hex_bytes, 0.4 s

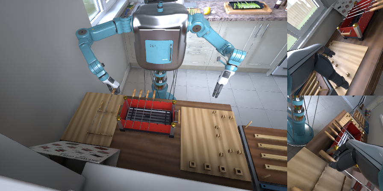R -264 717 656, -26 96 5, 93 27 -24, 10, tips 16 33 124, 21 58 125, 5 59 125. L 421 704 615, 0 100 0, 56 0 83, 96, tips 15 13 123, 21 -104 125, 4 -106 125. Base. Camera 921, -6 76 64, 100 8 0

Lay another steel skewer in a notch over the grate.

906C956C980A7E9807FFF800800800800800800800800800800800800800800800000800800800800800800800800800800800800
